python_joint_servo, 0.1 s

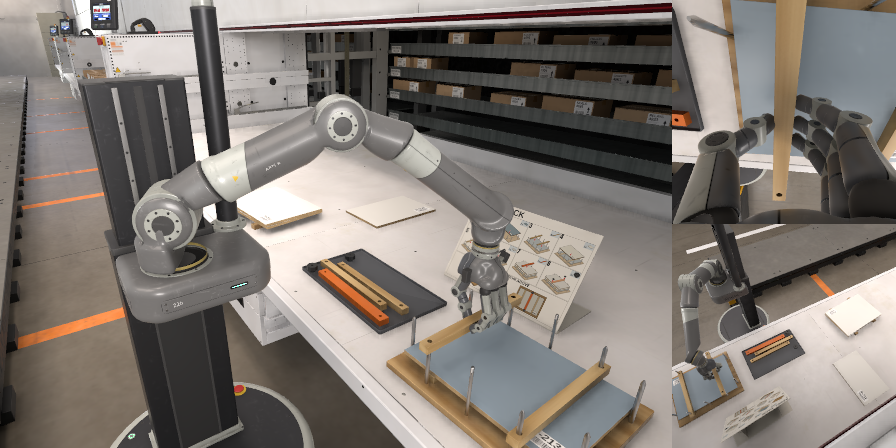R joints -65 58 -2 69 -13 62 43, 357 615 695, -1 0 -100, 100 5 -1, 20, tips 0 -23 175, 30 21 178, 0 21 178, -30 21 178. Torso joints 625. Base. Camera 947 -164 1342, -78 49 -39, 54 84 -1
arm.servo_j([-1.143, 1.017, -0.043, 1.211, -0.233, 1.079, 0.747])
arm.gripper.move(0.020)
arm.move_thumb(0.000, -0.023, 0.175)
arm.move_index(0.030, 0.021, 0.178)
arm.move_middle(0.000, 0.021, 0.178)
arm.move_ring(-0.030, 0.021, 0.178)
torso.move(0.625)
base.move(0.000, 0.000, 0.000)

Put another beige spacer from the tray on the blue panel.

arm.servo_j([-1.141, 1.050, -0.040, 1.206, -0.223, 1.043, 0.759])
arm.gripper.move(0.005)
arm.move_thumb(0.000, -0.004, 0.168)
arm.move_index(0.030, 0.010, 0.175)
arm.move_middle(0.000, 0.010, 0.175)
arm.move_ring(-0.030, 0.011, 0.174)
